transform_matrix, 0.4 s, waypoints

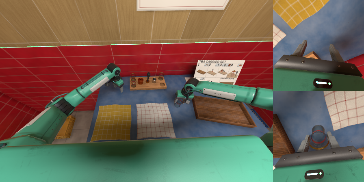R 495 -372 103, 0 0 -100, 18 98 0, 54. L 629 129 137, 1 0 -100, 70 72 1, 72. Base. Camera 130 -5 752, 60 -2 -80, -4 -100 0
right matrix: -0.984 0.177 -0.003 0.495 0.177 0.984 0.004 -0.372 0.004 0.003 -1.000 0.103; gripper: 0.054
left matrix: -0.715 0.699 0.011 0.629 0.699 0.716 -0.002 0.129 -0.010 0.006 -1.000 0.137; gripper: 0.072
base: 0.000 0.000 0.000

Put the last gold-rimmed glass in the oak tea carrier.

right matrix: -0.973 0.231 -0.001 0.634 0.231 0.973 0.000 -0.332 0.001 0.000 -1.000 0.114; gripper: 0.044
left matrix: -0.716 0.699 0.009 0.629 0.699 0.716 -0.003 0.129 -0.008 0.004 -1.000 0.137
